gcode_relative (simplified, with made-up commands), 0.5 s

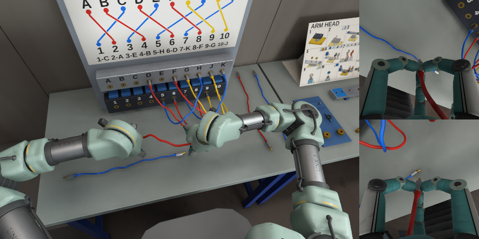R 457 -85 990, 37 5 -93, -83 -43 -35, 9, tips 0 -14 130, 11 6 131, -10 5 131. L 483 126 1013, 43 -7 -90, 83 -36 42, 9, tips 0 15 131, 11 -3 131, -11 -3 131. Base. Camera 94 76 1698, 55 -16 -82, -23 -97 3

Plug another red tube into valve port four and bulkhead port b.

T1 G91 G1 X53.2 Y15.4 Z83.6 A-7.5 B-17.2 C13.0 S0.0
T1 M100 (middle) -0.9 -0.9 0.9
T2 G91 G1 X69.2 Y-1.8 Z-47.8 A-11.7 B-24.1 C9.3 S0.0
T2 M100 (thumb) 0.0 -1.8 -1.0
T2 M100 (index) -2.5 1.5 -2.9
T2 M100 (middle) 3.0 1.1 -3.0
